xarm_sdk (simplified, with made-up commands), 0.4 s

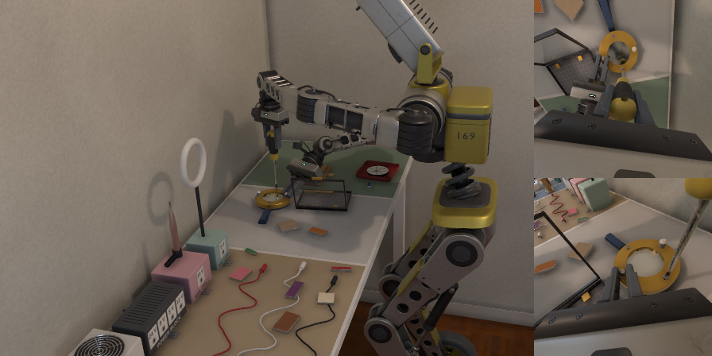R 479 -39 37, 39 78 -49, 90 -44 1, 13. L 531 -81 190, 0 0 -100, 91 -42 0, 32. Base. Camera -141 1696 949, 33 -84 -42, -94 -33 -8
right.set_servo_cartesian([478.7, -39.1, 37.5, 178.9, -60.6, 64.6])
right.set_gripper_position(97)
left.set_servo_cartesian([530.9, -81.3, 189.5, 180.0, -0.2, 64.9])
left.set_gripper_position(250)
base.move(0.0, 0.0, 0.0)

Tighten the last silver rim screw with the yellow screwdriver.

right.set_servo_cartesian([477.5, -39.7, 29.5, 178.9, -59.6, 64.7])
right.set_gripper_position(0)
left.set_servo_cartesian([530.8, -81.1, 181.8, 180.0, -0.2, 46.0])
left.set_gripper_position(0)
base.move(-0.3, 0.0, 0.0)
